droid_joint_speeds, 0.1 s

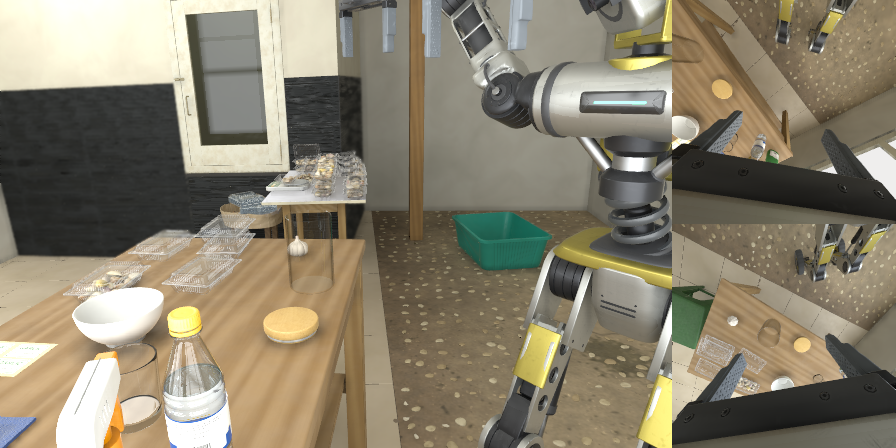R joints 20 140 1 96 142 -106 5, 263 -401 494, 0 0 -100, 0 100 0, 110. L joints 144 -4 -116 60 -30 98 -125, 401 -46 470, 0 -1 -100, 0 100 -1, 110. Torso joints 394. Camera 879 335 429, -56 -78 -28, -81 59 -4

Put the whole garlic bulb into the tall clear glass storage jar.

[0.25, -0.37, -0.37, 0.27, -0.41, 0.18, -0.03, 0.00, -0.20, 0.29, -0.04, 0.44, 0.16, -0.64, 0.51, 0.00, 0.007]
